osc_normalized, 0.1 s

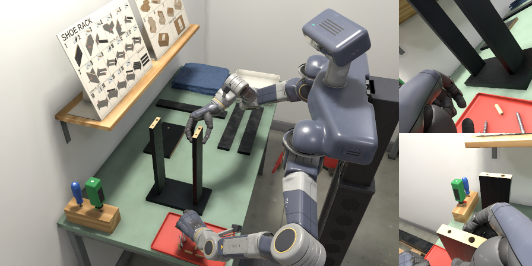R 430 108 325, -12 70 -71, 99 15 -1, 27, tips 15 25 124, 21 68 125, 4 66 126, -13 66 122, -28 69 109. L 403 289 74, 35 -30 -89, -68 57 -46, 7, tips 18 -31 106, 18 -63 108, 6 -43 74, -10 -40 66, -21 -39 60. Base. Camera 138 1000 1093, 24 -75 -62, -95 -31 0

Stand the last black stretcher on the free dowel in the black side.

[0.000, 0.000, 0.000, 0.000, 0.000, 0.000, 0.60, 0.001, 0.019, 0.000, 0.000, -0.010, 0.000, 0.000, -0.014, 0.000, 0.000, -0.015, 0.000, 0.000, -0.012, 0.000, 0.000, 0.000, 0.000, 0.000, 0.000, 0.000, 0.84, 0.000, 0.000, 0.000, 0.000, 0.000, 0.000, 0.000, 0.000, 0.000, 0.000, 0.000, 0.000, 0.000, 0.000, 0.000, 0.000, 0.000, 0.000]
